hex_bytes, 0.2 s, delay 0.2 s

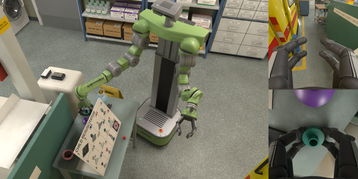R -374 1376 1008, 0 100 0, -98 0 -18, 36, tips 19 -26 147, 18 26 147, -18 27 147, -18 -26 147. L 281 1037 612, -35 27 -90, -93 0 36, 29, tips 19 23 146, 18 -22 146, -18 -23 146, -18 23 147. Base. Camera 1392, 0 74 67, 100 0 0

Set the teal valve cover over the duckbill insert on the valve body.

7FF7FC789800800800DAC8008637DD80076F7C580076E7BA8008937C6800800800800800800C3B800800800800800800800800800800800800800800800
